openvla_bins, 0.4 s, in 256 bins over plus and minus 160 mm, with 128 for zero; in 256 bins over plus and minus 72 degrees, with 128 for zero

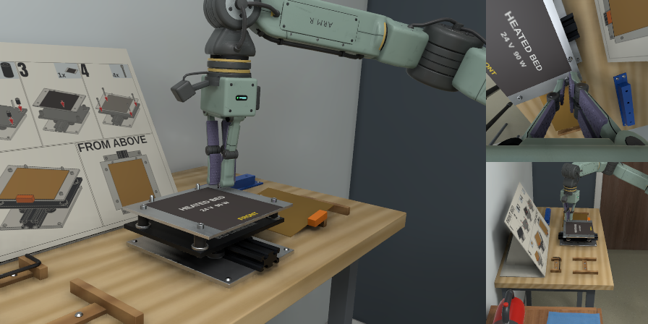R -28 19 728, -5 98 22, -48 -21 85, 6. Base. Camera 259, 5 -98 -21

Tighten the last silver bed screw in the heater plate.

128 129 124 123 217 148 0 128 128 128
